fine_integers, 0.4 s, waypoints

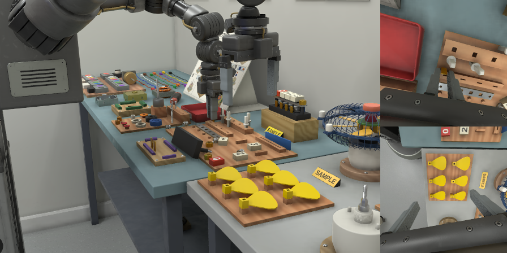R 450 -350 1073, 0 0 -100, 95 31 0, 110. L 557 176 889, 0 0 -100, 9 -100 0, 17. Base. Camera 69 -1175 1274, 28 92 -28, 95 -30 -3
44996,-35033,107330,-18456,-25405,-71,11000,55739,17630,88915,31373,1390,25,1678,0,0,0

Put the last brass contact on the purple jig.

44998,-35039,107327,-18457,-25408,-67,11000,55752,17619,89197,31373,1387,43,0,1,0,-3
